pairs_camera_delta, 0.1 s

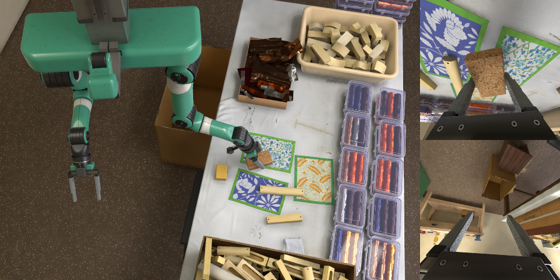R -470 220 1712, 5 96 28, 100 -6 4, 80. L 223 87 1977, 44 43 79, -14 -84 53, 63. Base. Camera 1845, 0 -48 -88

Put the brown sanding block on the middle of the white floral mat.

R: position x=+0 y=+0 z=+0 rotation rx=+0.0 ry=+0.0 rz=+0.1 | L: position x=+37 y=-50 z=+29 rotation rx=+1.8 ry=-4.3 rz=-3.9 grip=-10 | base forward=+0 left=+0 turn_left=+0.0
